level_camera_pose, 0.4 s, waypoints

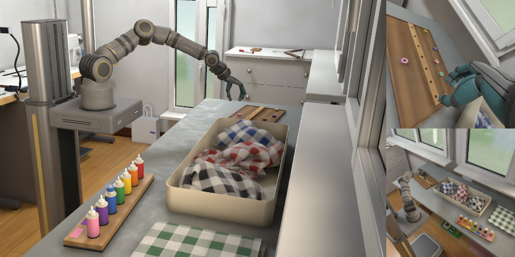R 201 449 1756, 4 100 0, 100 -4 9, 29, tips 12 18 104, 20 60 105, 5 60 105. Base. Camera 580, 1 32 95, 100 -2 0
R550612689504600500600496509029t500500500i500500500m500500500 B500500500

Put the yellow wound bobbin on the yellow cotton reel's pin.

R554628700505600499600495496029t500499500i500499500
